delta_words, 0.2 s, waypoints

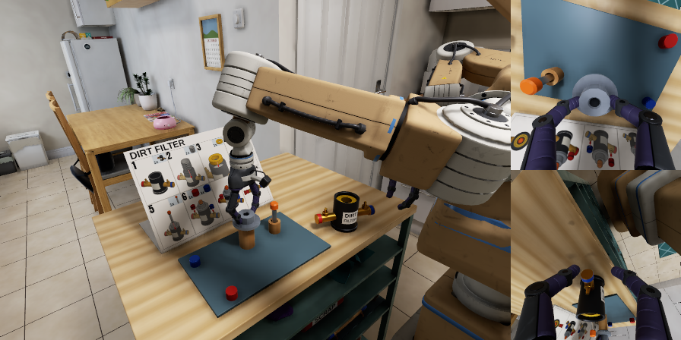R 398 458 730, -34 94 -3, 8 0 -100, 47, tips 0 -32 146, 0 31 147. L -47 434 642, 0 100 -1, -63 -1 -78, 37, tips 0 25 145, 0 -28 146. Base. Camera 1362, -2 43 90, 100 4 0

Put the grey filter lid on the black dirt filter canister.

R left 5 up 1 away 3 ccw 1 tipleft 2 close 1t500500500i500500500 L up 5 tipaway 0 close 15t500468485i500545477 B500500500
